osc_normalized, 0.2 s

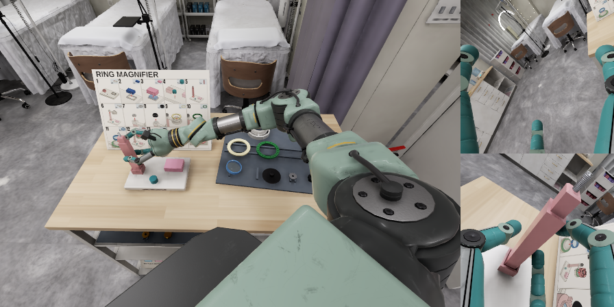R 633 -90 924, 56 78 -29, 81 -58 0, 44, tips 0 -31 147, 26 16 146, -24 15 146. L 259 476 1121, 96 -27 -10, -28 -94 -19, 142, tips 0 82 147, 71 -41 147, -71 -41 147. Base. Head -40 49. Camera 83 -49 1423, 50 -42 -75, -64 -77 0

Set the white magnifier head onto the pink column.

[0.000, 0.000, 0.000, 0.000, 0.000, 0.000, 0.36, 0.000, 0.000, 0.000, -0.012, -0.008, 0.003, 0.000, 0.000, 0.000, 0.000, 0.000, 0.000, 0.000, 0.000, 0.000, -1.00, 0.000, 0.000, 0.000, 0.000, 0.000, 0.000, 0.000, 0.000, 0.000, 0.000, 0.000, 0.000, 0.000, 0.000]
